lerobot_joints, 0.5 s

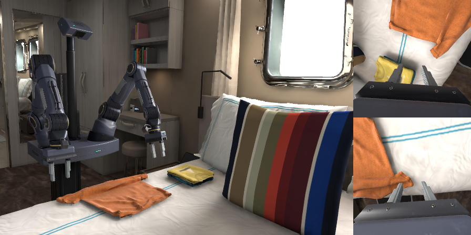R joints -13 37 -28 101 -6 37 -4, 487 -271 126, 8 -1 -100, 0 -100 1, 49. L joints -8 36 -12 103 -28 26 -55, 529 223 135, 29 1 -96, -93 -25 -28, 50. Torso joints 424. Base. Camera 1556 -658 548, -71 69 -15, 70 72 3
{"right_j1.pos": -13.3, "right_j2.pos": 37.0, "right_j3.pos": -27.6, "right_j4.pos": 101.2, "right_j5.pos": -6.1, "right_j6.pos": 37.1, "right_j7.pos": -4.2, "right_grip.pos": 45, "left_j1.pos": -8.5, "left_j2.pos": 35.8, "left_j3.pos": -12.4, "left_j4.pos": 103.2, "left_j5.pos": -28.3, "left_j6.pos": 26.4, "left_j7.pos": -55.4, "left_grip.pos": 45, "t1.pos": 423.8, "forward.pos": 0.0, "left.pos": 0.0, "turn_left.pos": 0.0}

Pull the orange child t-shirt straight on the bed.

{"right_j1.pos": -12.0, "right_j2.pos": 38.8, "right_j3.pos": -25.5, "right_j4.pos": 94.9, "right_j5.pos": -6.1, "right_j6.pos": 34.9, "right_j7.pos": -6.3, "right_grip.pos": 45, "left_j1.pos": -5.5, "left_j2.pos": 38.8, "left_j3.pos": -10.8, "left_j4.pos": 94.8, "left_j5.pos": -20.8, "left_j6.pos": 29.2, "left_j7.pos": -49.7, "left_grip.pos": 45, "t1.pos": 423.8, "forward.pos": -0.1, "left.pos": -0.1, "turn_left.pos": 0.0}
